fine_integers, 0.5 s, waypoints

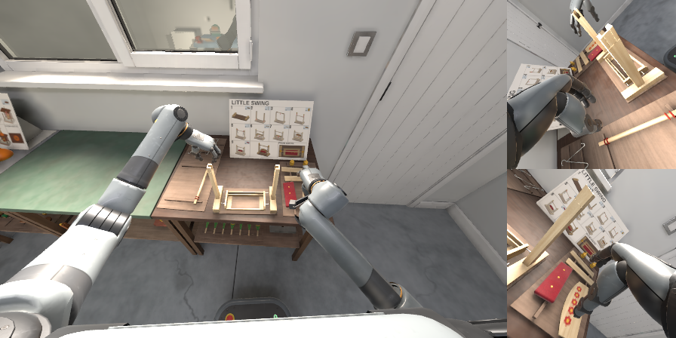R 505 -214 894, 26 -17 -95, 96 3 26, 94, tips 17 -8 123, 29 102 125, 6 102 125, -13 40 66. L 647 172 918, 14 7 -99, 1 100 7, 36, tips 17 -21 123, 26 -73 125, 6 -73 124, -13 -40 67. Base. Camera 129 -3 1416, 67 -3 -74, -4 -100 0
50465,-21369,89354,19889,20126,985,9361,1673,-847,12324,2861,10169,12496,560,10158,12474,-1311,4021,6649,64713,17156,91791,179,29955,1038,3597,1666,-2069,12342,2589,-7287,12475,560,-7345,12421,-1309,-4012,6669,0,0,0

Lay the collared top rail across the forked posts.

50475,-21350,89348,19892,20128,974,9335,1678,-865,12376,2815,10084,12505,560,10177,12473,-1330,4054,6690,63433,22112,83578,2124,31321,-1104,3563,1627,-2010,12343,2610,-7256,12471,560,-7312,12468,-1324,-4010,6678,0,0,0
